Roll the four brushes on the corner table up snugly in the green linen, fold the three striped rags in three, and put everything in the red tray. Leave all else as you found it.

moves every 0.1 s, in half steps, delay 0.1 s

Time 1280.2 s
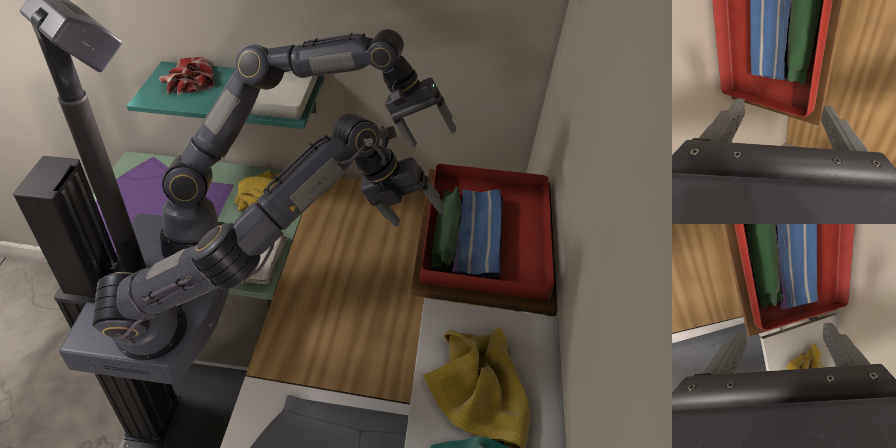C544 R532714476554584499583447482090e443697434 L546714541549584478417553517090e444687575

R477504500501500502504 L476502503501500502503
R455508504500500504507 L456506508502500503507
R439510504501500506500 L441508510501500506500
R435512504501500506510 L437512512501500506510
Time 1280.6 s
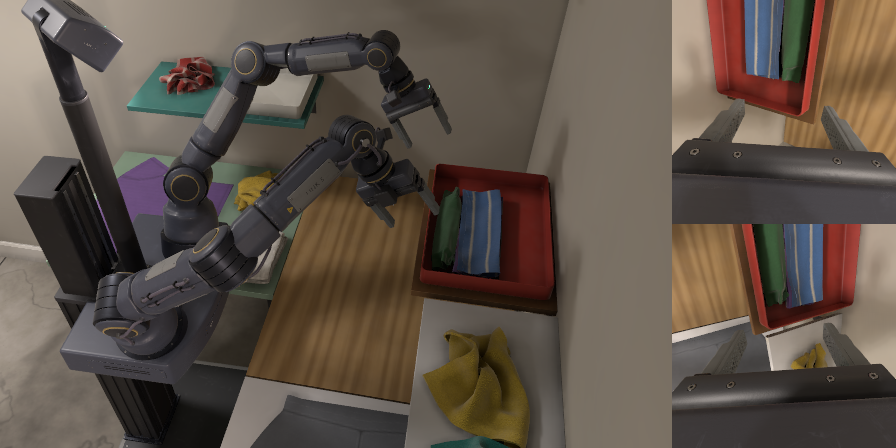C544 R528715476552585499584448482090e441696431 L542715542548585479416552517090e440685577

R435516504501500506500 L436516513501500506500
R435520504502500508500e479494466 L435520512502500508500
R438526502502500508500 L438524510502500508500
R439532500502500511500 L442532509502500511500
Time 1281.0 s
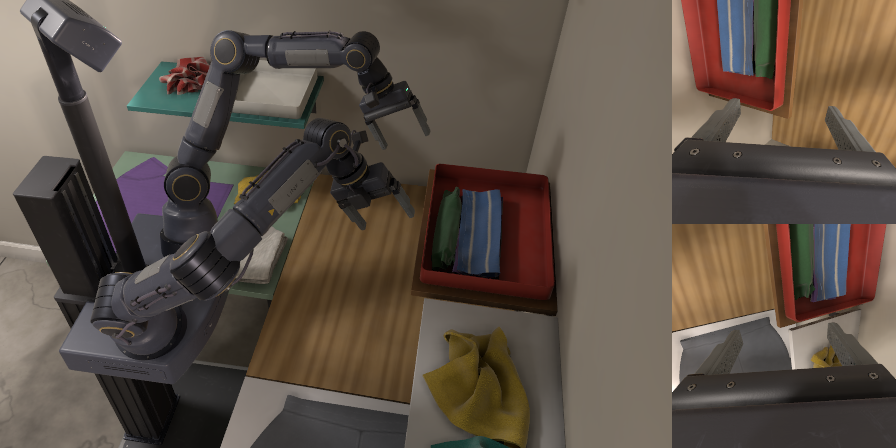C544 R515719478549587500586452482100e436693423 L529719544544587480414548518100e429680580

R439538500502500511500 L442540509502500511500
R439546500502500511500 L440546509503500510500
R438552498502500511500 L439550507503500510500
R440554497502500511500e485506472 L442554505505500511500
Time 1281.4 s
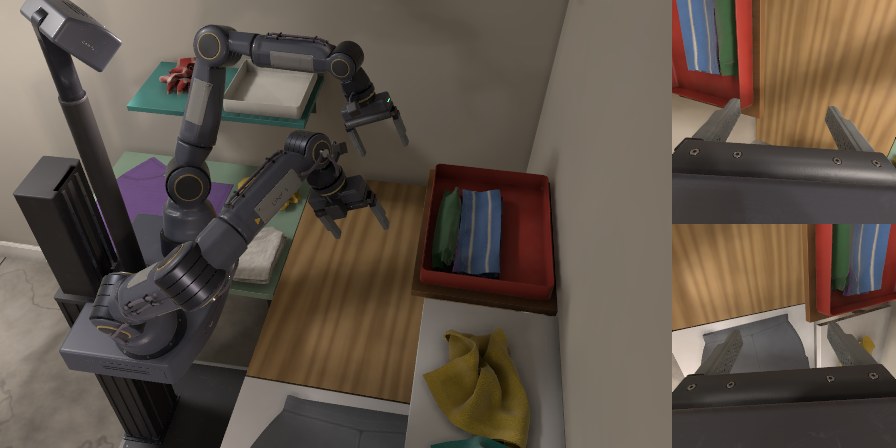C544 R502727478542591501589459481100e430691417 L517727546538591482411541519100e419676581

R444554496500500512500 L445554503505500511500
R447552497502500511500 L448552503502500511500
R452544499502500511500 L453544503502500511500
R458536497502500511500 L460536503503500510500
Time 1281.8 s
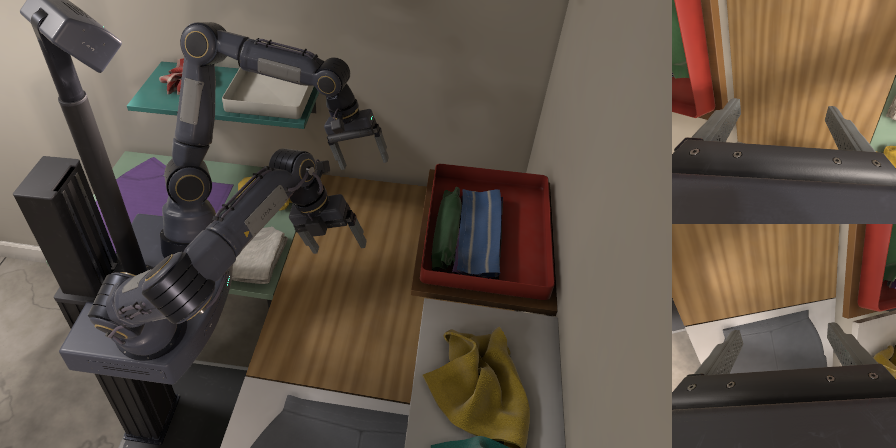C544 R490739477535594501592466481100e427692411 L505739547531594484408534519100e412675581

R476522498 L476522503
R490508499
hold
L497498499
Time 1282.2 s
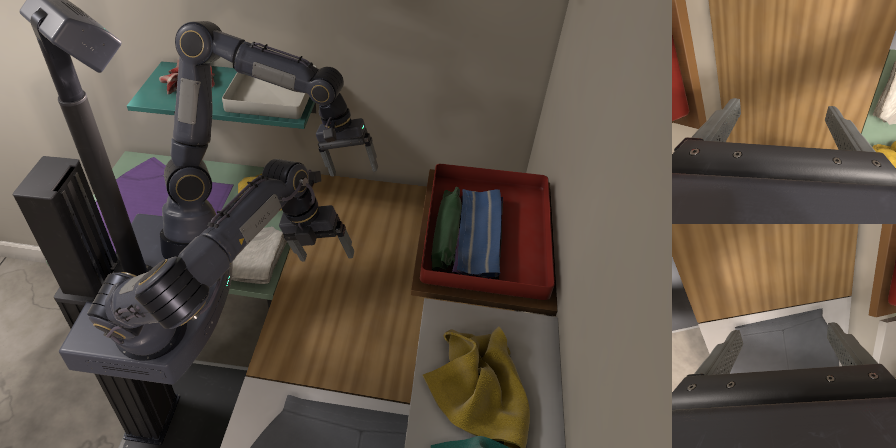C544 R485744477531595502593470480100e425692409 L500744548527595485407530520100e411674581

hold
hold
hold
hold
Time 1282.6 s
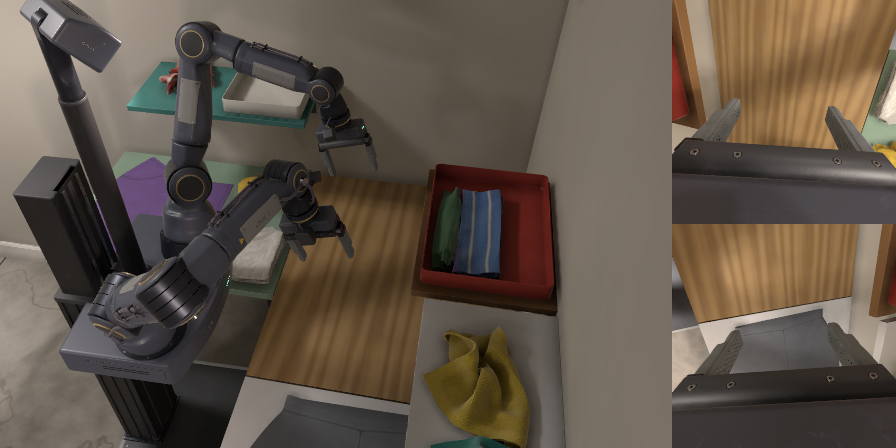C544 R485744477531595502593470480100e425692409 L500744548527595485407530520100e411674581

hold
hold
hold
hold
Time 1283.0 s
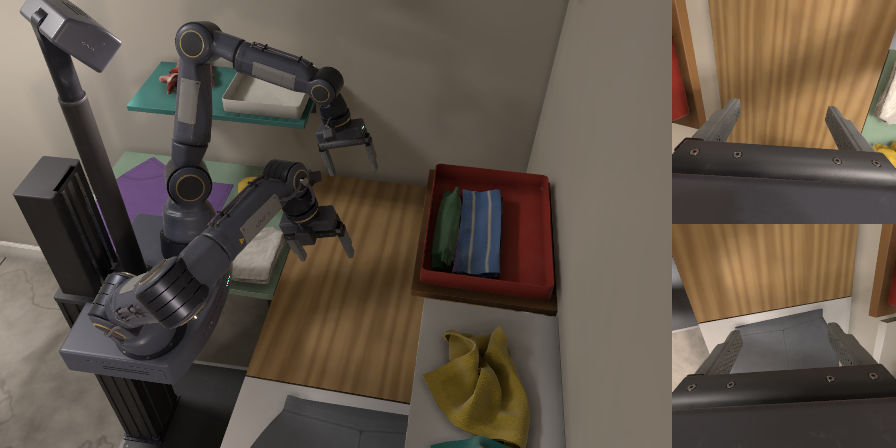C544 R485744477531595502593470480100e425692409 L500744548527595485407530520100e411674581

done
